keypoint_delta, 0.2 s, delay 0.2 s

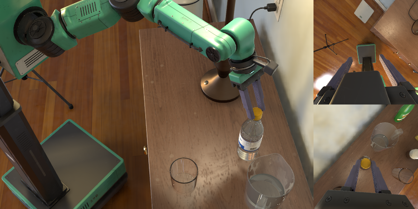R 215 879 630, 28 91 -32, -76 0 -65, 31. L -274 677 1175, 0 100 0, 76 0 -65, 80. Camera 1098, -5 80 60, 100 6 0

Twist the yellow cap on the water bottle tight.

R512516503457502467498501513 L500501500
